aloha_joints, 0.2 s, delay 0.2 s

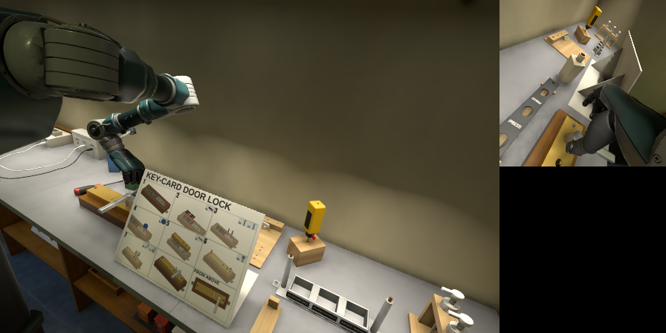R joints 76 12 -116 92 -96 100 16, 400 -49 153, 0 -4 -100, -35 -93 3, 51, tips 15 -1 125, 15 87 125, 6 44 74, -10 40 66, -21 39 60. Torso joints 907. Base. Camera -351 -462 637, 91 1 -42, 6 -99 11
[1.324, 0.208, -2.019, 1.597, -1.679, 1.753, 0.284, 0.53, 0.015, -0.001, 0.125, 0.015, 0.087, 0.125, 0.006, 0.044, 0.074, -0.010, 0.040, 0.066, -0.021, 0.039, 0.060, 0.907, 0.000, 0.000, 0.000]

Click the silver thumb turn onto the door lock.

[1.422, 0.325, -2.022, 1.542, -1.696, 1.769, 0.150, 0.31, 0.015, 0.016, 0.125, 0.015, 0.077, 0.125, 0.006, 0.043, 0.075, -0.010, 0.041, 0.066, -0.021, 0.038, 0.060, 0.907, 0.000, 0.000, 0.000]
